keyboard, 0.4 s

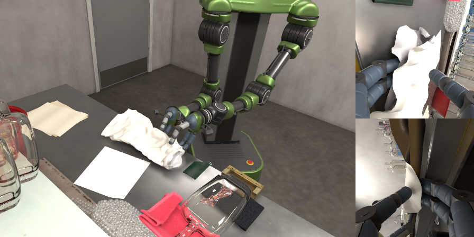R -20 630 867, -32 0 -95, -13 99 5, 7, tips 0 -13 145, 12 12 147, -12 11 147. L 34 601 741, -63 50 -59, -36 -87 -34, 39, tips 0 29 145, 12 -28 147, -12 -28 146. Camera 1403, 4 55 84, 100 -7 0

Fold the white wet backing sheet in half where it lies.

R> x7 thumb 0 6 0 index 0 -6 0 middle 0 -7 -1
